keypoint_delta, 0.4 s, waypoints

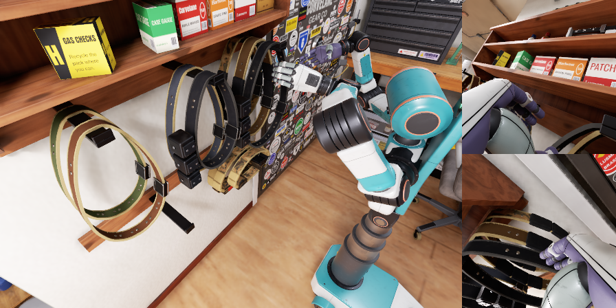R 330 389 1012, -65 12 -75, -70 27 66, 93, tips 15 -10 122, 21 103 119, 4 105 123, -13 105 119, -28 101 98. L 161 339 802, -66 12 74, 68 53 51, 42, tips 15 -19 122, 21 -76 123, 4 -76 123, -12 -77 120, -28 -79 107. Camera 1702, -3 67 74, 100 4 0

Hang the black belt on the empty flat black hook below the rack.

R499500501502501500501501498 L466501531494495496506504505t500495500i500505500m500505500r500508500l500506501
